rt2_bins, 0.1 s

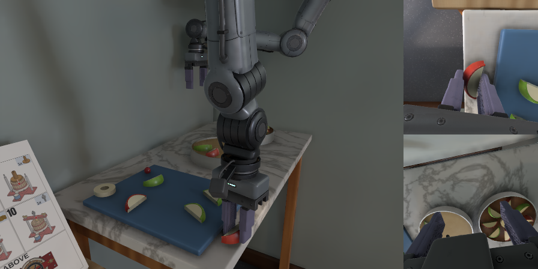R 497 -57 230, 0 0 -100, 0 -100 0, 94. L 91 469 25, 0 0 -100, 98 -18 0, 26. Base. Camera -70 886 351, 48 -83 -29, -87 -50 0

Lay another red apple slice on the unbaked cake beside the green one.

0 128 128 128 128 128 128 0 129 126 142 128 128 128 191 128 128 128
